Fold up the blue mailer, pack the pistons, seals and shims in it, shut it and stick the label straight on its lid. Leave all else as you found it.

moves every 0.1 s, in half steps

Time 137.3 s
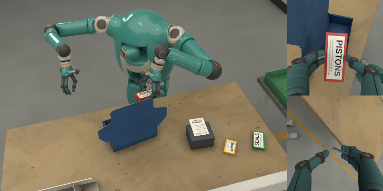C544 R379802580505591458459464416029t500476645i512522646m488522647e343757671 L487773537468592479448502585047t500533645i512469646m488468646e570757557

L390560489507518490500e398510461
L397560484507514490500
L411560481507512490500
L425548482506508492500
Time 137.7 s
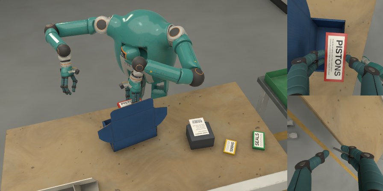C544 R379802580505591458459464416029t500476645i512522646m488522647e343757671 L465787535474596487459501591047t500533645i512469646m488468646e548760550

L443540484505506493500
L458532487503504495500
L477518491
L492504497
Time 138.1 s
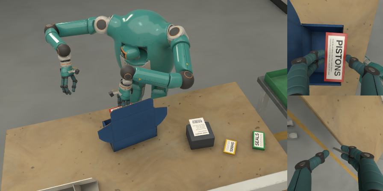C544 R379802580505591458459464416029t500476645i512522646m488522647e343757671 L455794532478597491462500592047t500533645i512469646m488468646e537762549

hold
hold
hold
hold
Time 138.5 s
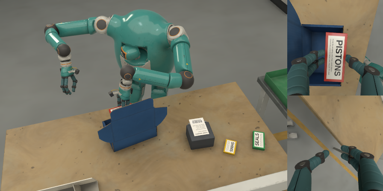C544 R379802580505591458459464416029t500476645i512522646m488522647e343757671 L455794532478597491462500592047t500533645i512469646m488468646e537762549

L515512481500502500500
L532524461501504498500
L544538440503502500500
L547548433502498501500
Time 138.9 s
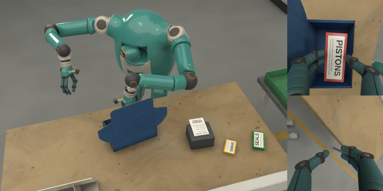C544 R379802580505591458459464416029t500476645i512522646m488522647e343757671 L462800522478597492463499593047t500533645i512469646m488468646e542764549

L535568446499498502500
L519582469
L509578484
L504564491
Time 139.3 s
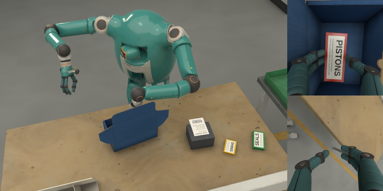C544 R379802580505591458459464416029t500476645i512522646m488522647e343757671 L467816516478597491462500593047t500533645i512469646m488468646e546772551

L502550494
L502540497
L501530498
L501526498t500493499i500507499m500505499
